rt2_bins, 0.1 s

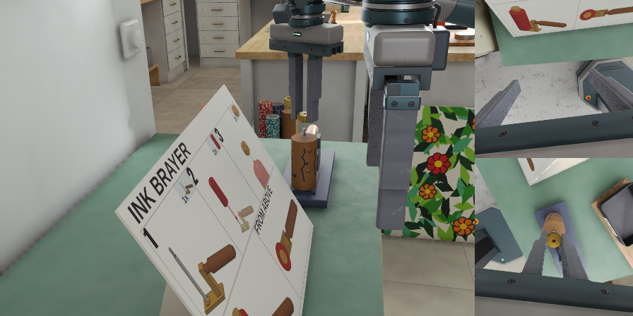R 563 58 178, 0 0 -100, 84 -54 0, 24. L 463 469 242, 0 0 -100, 0 -100 0, 128. Base. Camera 524 951 481, 17 -90 -40, -98 -17 -4

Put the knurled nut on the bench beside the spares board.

0 131 123 127 128 128 121 255 129 122 127 128 128 128 0 128 128 128
